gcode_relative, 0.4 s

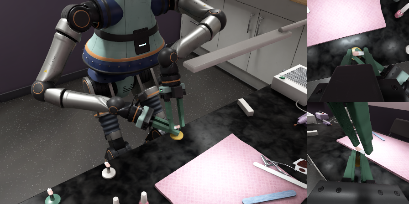R 514 -103 87, 74 62 -26, 64 -77 0, 10. L 517 -106 118, 45 -13 -88, -11 -99 9, 31. Camera 1106 -625 793, -65 47 -60, 57 82 1

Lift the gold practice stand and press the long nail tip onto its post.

T1 G91 G1 X0.0 Y0.0 Z0.0 A0.0 B0.0 C0.0 S8.1
T2 G91 G1 X-0.4 Y0.3 Z0.3 A-0.1 B-0.2 C0.0 S27.6
